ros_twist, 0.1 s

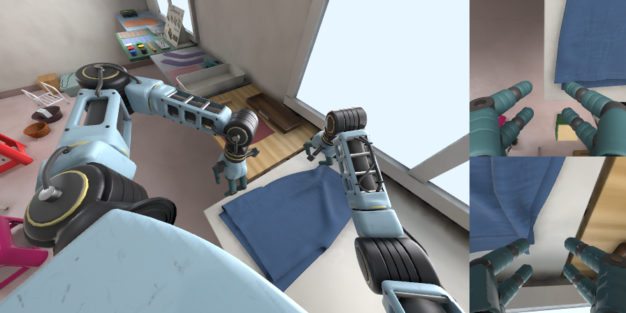R 600 -2 100, 35 1 -94, 25 96 10, 39, tips 18 -28 131, 19 27 131, -19 27 131, -19 -27 131. L 297 200 110, -19 8 -98, -36 -93 0, 36, tips 18 27 131, 19 -25 131, -19 -26 132, -19 26 132. Base. Head 35 52. Camera 115 45 561, 50 35 -79, 57 -82 0

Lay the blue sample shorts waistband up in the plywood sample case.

right_twist: {linear: {x: -0.057, y: -0.038, z: 0.000}, angular: {x: 0.08, y: 0.06, z: -0.38}}
right_gripper: {position: 0.060}
right_thumb: {thumb_x: 0.000, thumb_y: 0.000, thumb_z: 0.000}
right_index: {index_x: 0.000, index_y: 0.000, index_z: 0.000}
right_middle: {middle_x: 0.000, middle_y: 0.000, middle_z: 0.000}
right_ring: {ring_x: 0.000, ring_y: 0.000, ring_z: 0.000}
left_twist: {linear: {x: 0.044, y: -0.037, z: -0.003}, angular: {x: 0.05, y: -0.08, z: 0.38}}
left_gripper: {position: 0.061}
left_thumb: {thumb_x: 0.000, thumb_y: 0.000, thumb_z: 0.000}
left_index: {index_x: 0.000, index_y: 0.000, index_z: 0.000}
left_middle: {middle_x: 0.000, middle_y: 0.000, middle_z: 0.000}
left_ring: {ring_x: 0.000, ring_y: 0.000, ring_z: 0.000}
cmd_vel: {linear: {x: 0.000, y: 0.000}, angular: {z: 0.00}}
head: {pan: 0.00, tilt: 0.00}
